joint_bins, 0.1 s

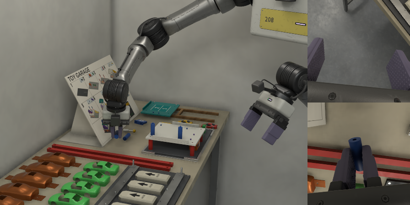R joints 50 45 -80 71 65 -72 161, 507 -390 81, -11 -13 -99, -75 66 0, 14. L joints 5 6 -5 125 14 -95 -8, 466 198 262, 54 -19 -82, -34 -94 0, 94. Torso joints 582. Base. Camera 1451 893 724, -62 -72 -31, -76 65 2

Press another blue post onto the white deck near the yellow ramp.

132 134 131 139 129 120 131 0 128 128 128 128 128 128 128 255 128 128 128 128
